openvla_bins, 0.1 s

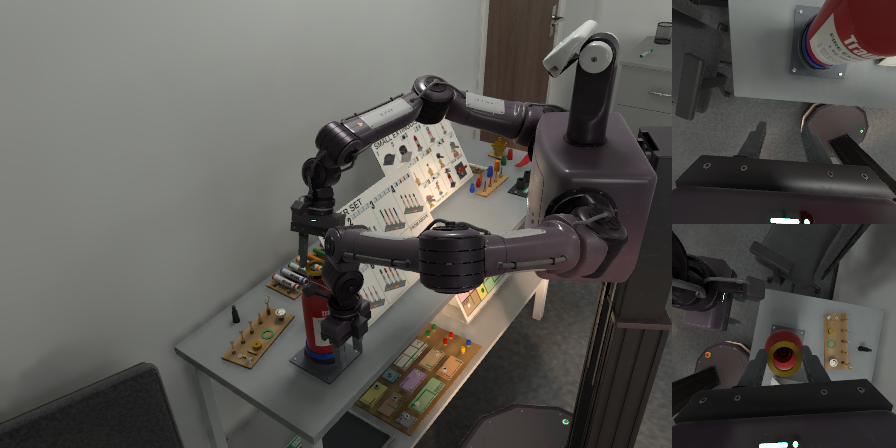R -46 90 1338, -7 96 25, -92 -16 36, 49. L 28 278 1289, 7 84 54, 63 -46 63, 50. Base. Camera 1084, -7 -84 -54

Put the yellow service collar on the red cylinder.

129 130 127 128 128 128 91 128 128 128 128 128 128 116 128 128 128
